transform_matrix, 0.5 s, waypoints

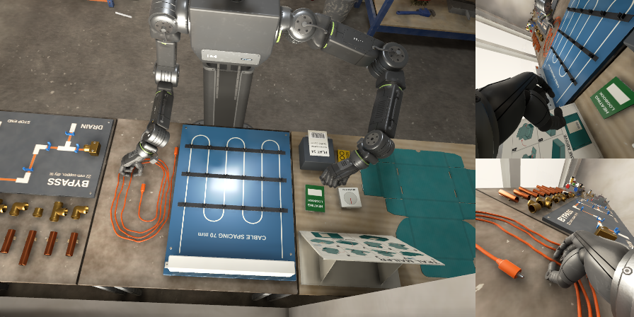R 433 -335 -1, 43 -2 -90, 12 -99 8, 3, tips 15 29 90, 15 52 92, 6 37 62, -8 34 55, -18 33 50. L 496 365 180, 42 4 -91, -9 100 0, 13, tips 14 -22 91, 14 -57 92, 5 -37 62, -8 -34 56, -18 -33 50. Base. Camera 914 -16 1137, -46 6 -89, -4 100 9
right matrix: 0.897 0.116 0.426 0.433 0.140 -0.990 -0.024 -0.335 0.419 0.082 -0.904 -0.001; gripper: 0.003; thumb: 0.015 0.029 0.090; index: 0.015 0.052 0.092; middle: 0.006 0.037 0.062; ring: -0.008 0.034 0.055; little: -0.018 0.033 0.050
left matrix: -0.904 -0.092 0.418 0.496 -0.083 0.996 0.041 0.365 -0.420 0.002 -0.908 0.180; gripper: 0.013; thumb: 0.014 -0.022 0.091; index: 0.014 -0.057 0.092; middle: 0.005 -0.037 0.062; ring: -0.008 -0.034 0.056; little: -0.018 -0.033 0.050
base: 0.000 0.000 0.000

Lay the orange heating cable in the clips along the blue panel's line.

right matrix: 0.898 0.116 0.424 0.433 0.140 -0.990 -0.026 -0.334 0.417 0.083 -0.905 -0.005; gripper: 0.000; thumb: 0.015 0.031 0.091; index: 0.016 0.044 0.092
left matrix: -0.904 -0.093 0.418 0.496 -0.083 0.996 0.042 0.365 -0.420 0.003 -0.908 0.180; middle: 0.005 -0.036 0.063; ring: -0.008 -0.034 0.055; little: -0.017 -0.032 0.050
